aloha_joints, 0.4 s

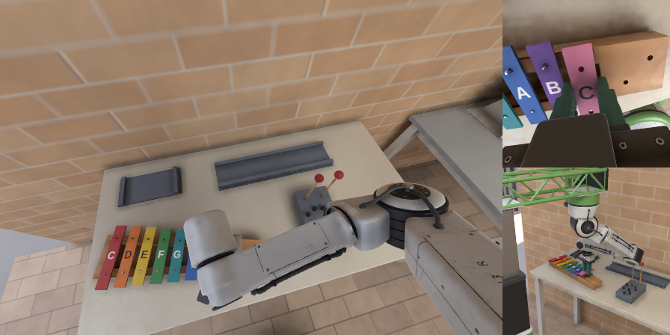R joints 20 55 -116 127 48 -93 111, 568 272 862, 0 0 -100, 6 -100 0, 29. Torso joints 518. Base. Camera 509 198 1423, 51 3 -86, 5 -100 0
[0.341, 0.967, -2.024, 2.213, 0.836, -1.620, 1.937, 0.31, 0.518, 0.000, 0.000, 0.000]

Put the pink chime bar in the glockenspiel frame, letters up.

[0.345, 0.949, -2.052, 2.174, 0.807, -1.590, 1.919, 0.00, 0.518, 0.000, 0.000, 0.000]
